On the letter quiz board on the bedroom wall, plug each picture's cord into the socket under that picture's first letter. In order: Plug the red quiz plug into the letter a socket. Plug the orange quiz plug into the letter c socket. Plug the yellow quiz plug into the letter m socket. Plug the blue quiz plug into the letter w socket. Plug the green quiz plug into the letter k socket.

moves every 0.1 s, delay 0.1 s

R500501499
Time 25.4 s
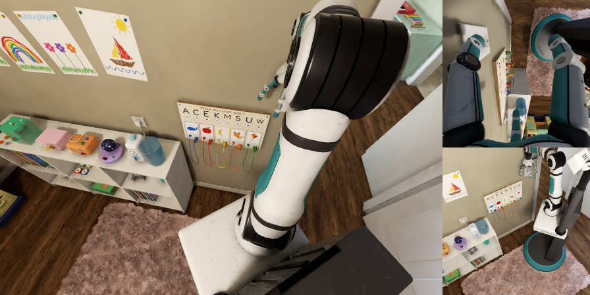C555 R564622392500600500411500454158t500410647i585472647m553573647r447573647l415472647e536534298 E473555

E509502
R500501500 E531507
E563514
E596521
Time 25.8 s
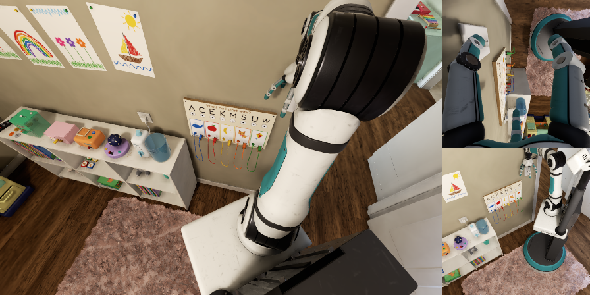C556 R575622388500600500408500461158t500410647i585472647m553573647r447573647l415472647e541534296 E477556

E624527
E641531
E645532
E636530
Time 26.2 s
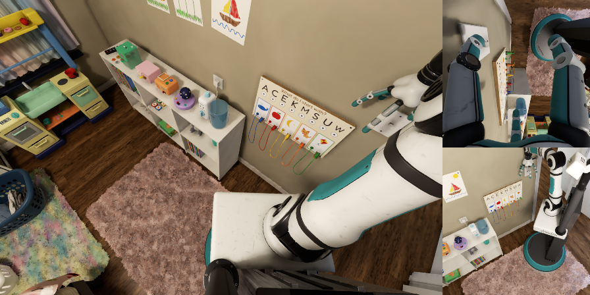C561 R635620343500600500400500504158t500410647i585472647m553573647r447573647l415472647e565532275 E502561

E615525
E583518
E548511
hold
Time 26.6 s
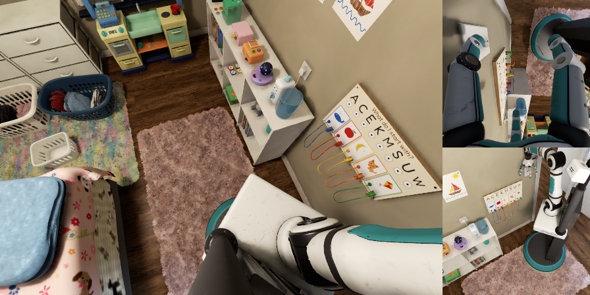C568 R674618258500600500417500556158t500410647i585472647m553573647r447573647l415472647e578530237 E534568

hold
hold
hold
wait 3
B497503496
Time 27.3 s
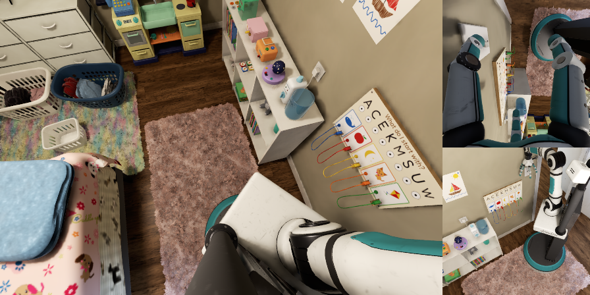C569 R675618250500600500420500560158t500410647i585472647m553573647r447573647l415472647e578530234 E537569

B493509490
B489515484
B486520479
B482525474
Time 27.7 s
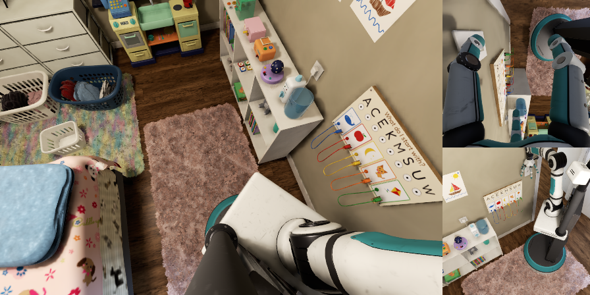C569 R674618250500600500420500560158t500410647i585472647m553573647r447573647l415472647e576530234 E537569

B479530469
B476534464
B473537460
B471541457
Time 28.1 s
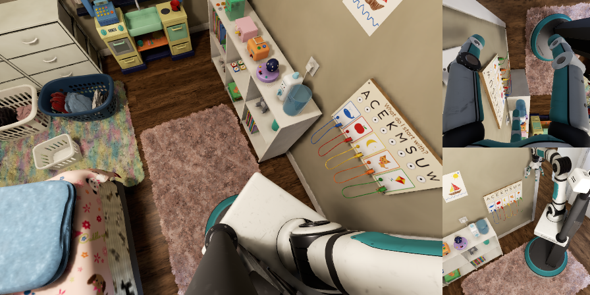C569 R675618250500600500420500560158t500410647i585472647m553573647r447573647l415472647e578530234 E537569

B470544454
B468546451
B467548450
B466549449
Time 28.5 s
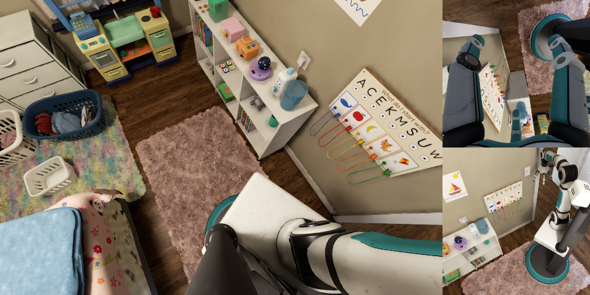C569 R675618250500600500420500560158t500410647i585472647m553573647r447573647l415472647e578530234 E537569

B467549448
B467548448
B467547450
B468545452
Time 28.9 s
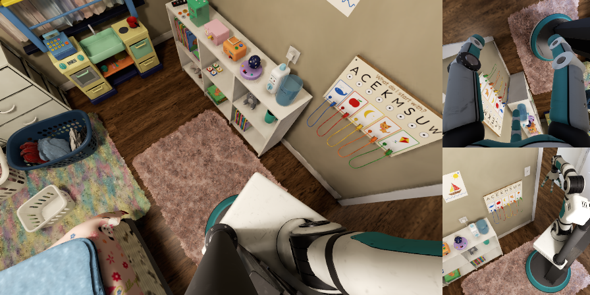C569 R675618250500600500420500560158t500410647i585472647m553573647r447573647l415472647e578530234 E537569

B470543455
B472540458
B474537461
B477533465
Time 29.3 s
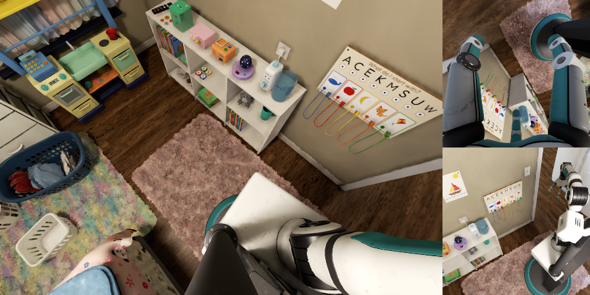C569 R675618250500600500420500560158t500410647i585472647m553573647r447573647l415472647e578530234 E537569

B480528470
B483523475
B487518480
B491513486
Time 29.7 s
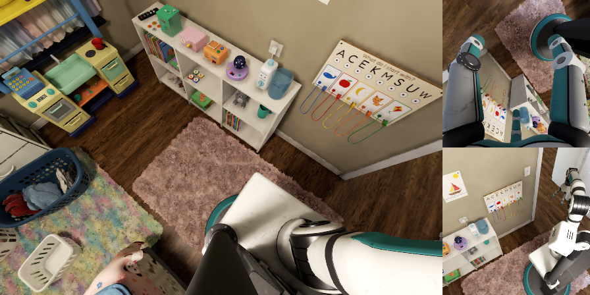C569 R675618250500600500420500560158t500410647i585472647m553573647r447573647l415472647e577530234 E537569

B494507492
hold
hold
hold
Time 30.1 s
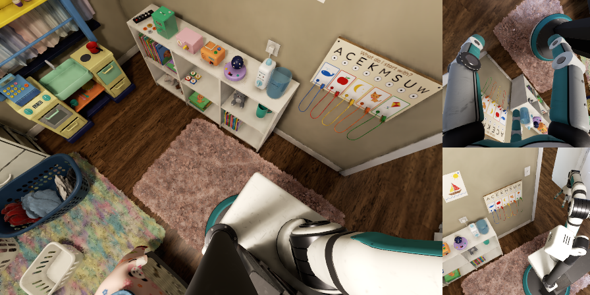C569 R675618250500600500420500560158t500410647i585472647m553573647r447573647l415472647e578530234 E537569

hold
hold
R499502500
R500508500e498506500
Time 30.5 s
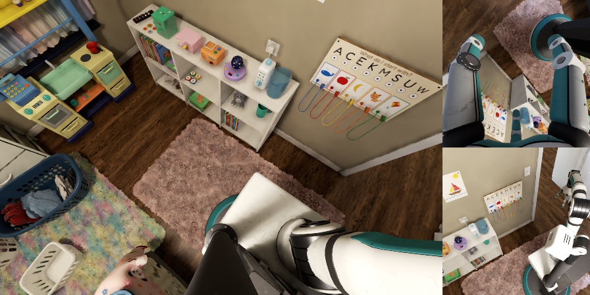C569 R675618250500600500420500560158t500410647i585472647m553573647r447573647l415472647e578530234 E537569

R500516500e498515500
R500524499e498521500
R499527499e499522500
R499526500e498521500
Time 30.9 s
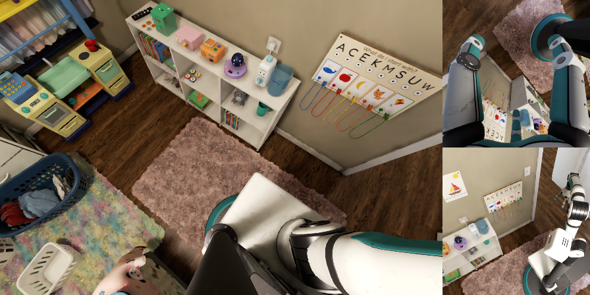C569 R675619250500600500420500560158t500410647i585472647m553573647r447573647l415472647e578529234 E537569

R500523500e498520500
R500520500e498520500
R500514499e496519499
hold
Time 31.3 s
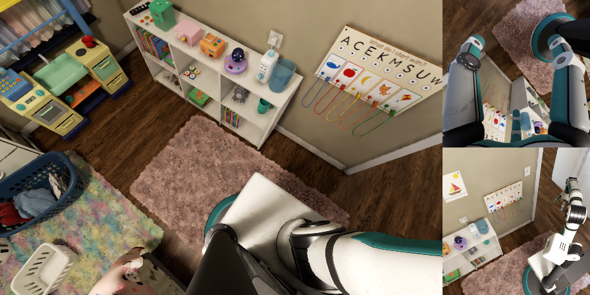C569 R675619250500600500420500560158t500410647i585472647m553573647r447573647l415472647e578529234 E537569

R499501500
hold
hold
hold
E496497
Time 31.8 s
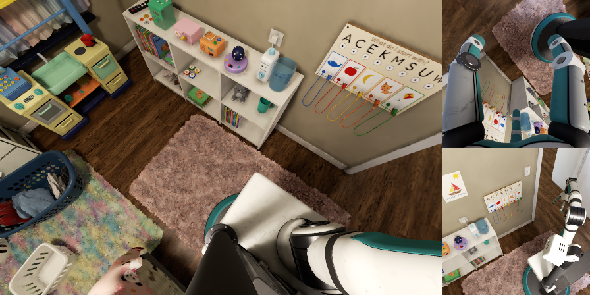C569 R674618250500600500420500560158t500410647i585472647m553573647r447573647l415472647e578530234 E537569

E477486
E446468
E412448
E385432
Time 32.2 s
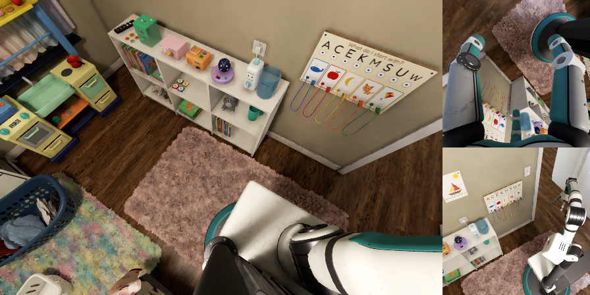C566 R673619263500600500415500553158t500410647i585472647m553573647r447573647l415472647e578531240 E532566

E372424
E375426
E395438
E428457
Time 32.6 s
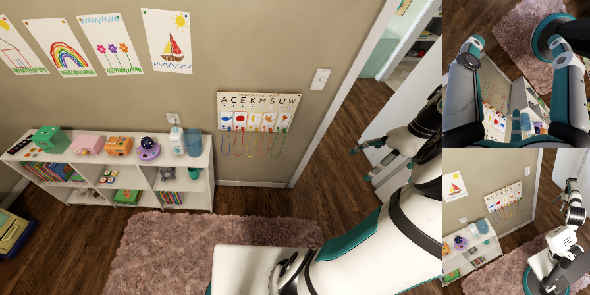C547 R629625347500600500400500498158t500410647i585472647m553573647r447573647l415472647e563537275 E499546

hold
hold
hold
hold
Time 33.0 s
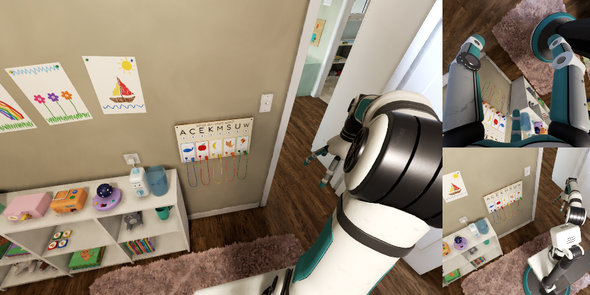C540 R605627367500600500402500480158t500410647i585472647m553573647r447573647l415472647e553540284 E488540

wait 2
R499502500
R495505502502499499500t500504500i496501500m498497500r502497500l504501500
R489509504503498498500t500507500i493502500m496494500r504494500l507502500
R479516507506497497500t500510500i491503500m494492500r506492500l509503500
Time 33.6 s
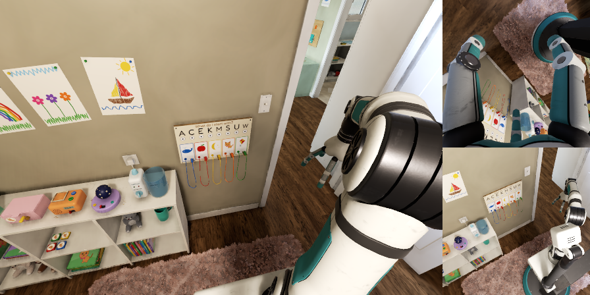C540 R603629368501600502402501478158t500412647i583473647m552571647r448571647l417473647e552539284 E488540

R471522511509495496500t500510500i490503500m494491500r506491500l510503500
R464527514511494495500t500509500i490504500m494491500r506491500l510503500
R460530515512493495500t500506500i490504500m494491500r506491500l510504500
R459531516513493496500t500505500i490504500m493491500r507491500l510504500
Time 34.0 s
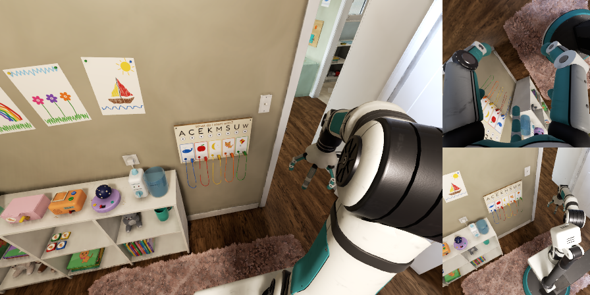C540 R590638374507599515405511472134t500425647i571477647m544560647r456560647l429477647e548538280 E488540

R459532517514493496500t500505500i490503500m493491500r507491500l510504500
R459532517514493497500t500507500i489503500m493491500r507491500l510503500
R459531517514492498500t500508500i489503500m493491500r507491500l511503500
R460532518514492499500t500508500i489503500m493491500r507491500l511503500
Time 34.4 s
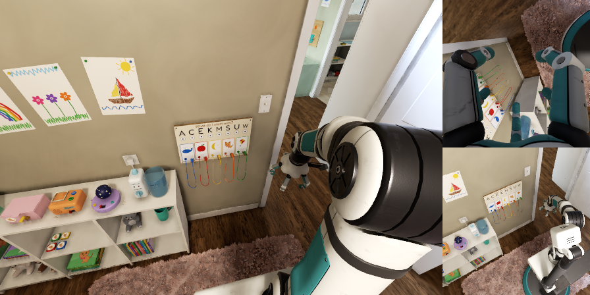C540 R572651382510593535409523465112t500432647i559481647m536550647r464550647l440481647e545538278 E488540

R460532518515493500500t500508500i489504500m493491500r507491500l511503500
R460532519515493501500t500509500i489504500m493491500r507491500l511504500
R460531519514494501500t500509500i489504500m493491500r507491500l511504500
R460531520514494501500t500509500i495502500m497495500r503495500l505502500
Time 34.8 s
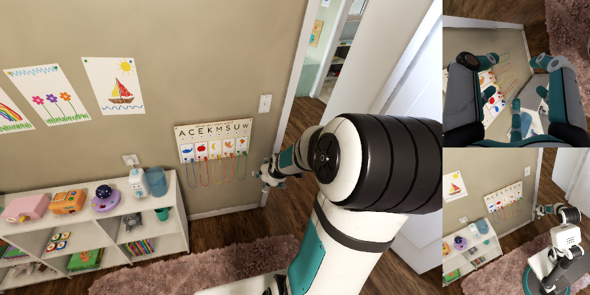C540 R557663389506585552413530461091t500440647i548484647m529541647r471541647l451484647e545539286 E488540

R458531520515493502500t500509500i495502500m497496500r503496500l505502500
R458532521515493503500t500510500
R459532521514494504500t500504499i493502498m496494498r504494498l507502498
R460531522514495504500t500516496i477507492m486481492r514481492l523507492
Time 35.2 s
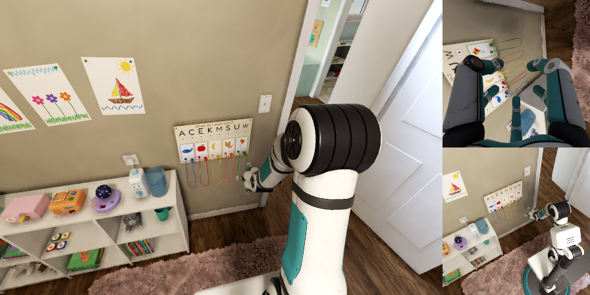C540 R539675398499572569416536461073t500452647i541487647m525535647r475535647l458487647e541545303 E488540

R460531523514495504500t500503500i500499500m501500500r499500500l501500500
R461531524514496504500t500506499i497501499m498497499r502497499l504501499
R462531525514497504500t500496502i512496504m507510504r493510504l488496504
R462530525514497505500i507498502m504506502r496506502
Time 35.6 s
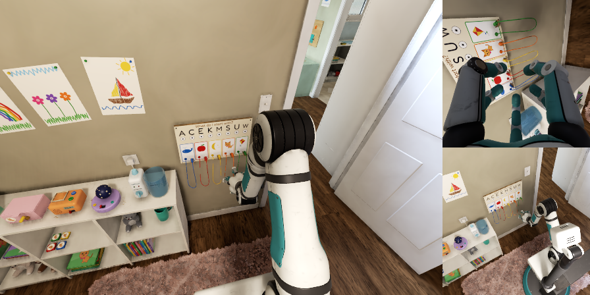C540 R520689410489555583416540463057t500460646i533489645m520528645r479528645l467489645e533558323 E488540

R462530526514498505500
R462530528514499506500t500499500l497499500
R463529529513499506500m501501500r499501500
R464527531513499506500
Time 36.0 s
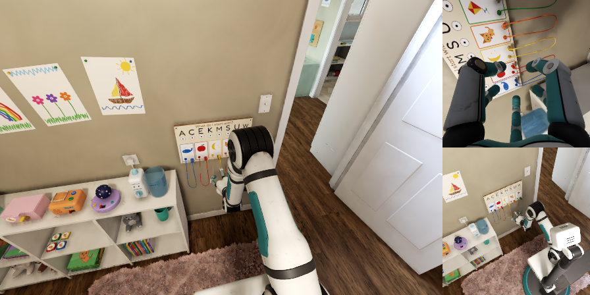C540 R503701421484536592414540469067t500458647i539487647m524533647r476533647l460487647e522579339 E488540

R465526533513499507500
R467525536513499508500
R470523538513500508500
R474518538512500507500
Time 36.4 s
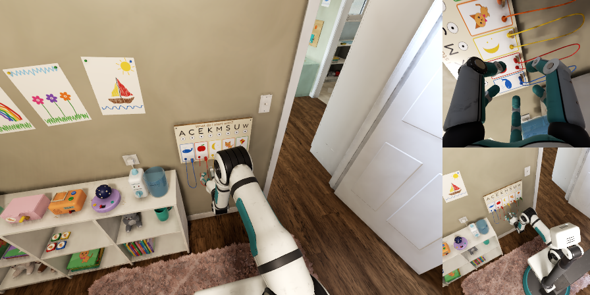C540 R488710436480516597410536475068t500458647i539487647m525534647r475534647l460487646e512603347 E488540

R480512535510500506500
R489507528507500505500
R495504519504500503500
R499502510502500502500
